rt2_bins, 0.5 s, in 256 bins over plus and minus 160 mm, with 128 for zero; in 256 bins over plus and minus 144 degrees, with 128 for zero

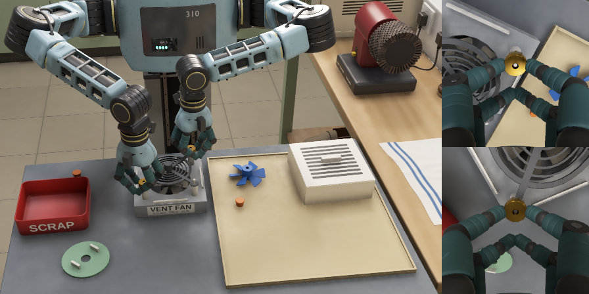R 518 -127 93, 0 0 -100, 44 90 0, 18, tips 19 -17 130, 19 17 130, -19 5 126, -19 -6 126. L 405 7 92, 0 0 -100, -37 93 0, 18, tips 18 17 130, 19 -17 130, -19 -5 126, -19 5 126. Base. Camera 1542 -82 977, -79 11 -61, 13 99 0

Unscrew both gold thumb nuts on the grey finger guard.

0 127 143 128 128 128 179 248 128 123 131 128 136 133 128 136 133 128 120 133 117 137 128 128 128 179 248 128 131 130 128 123 132 128 123 132 128 133 132 128 128 128
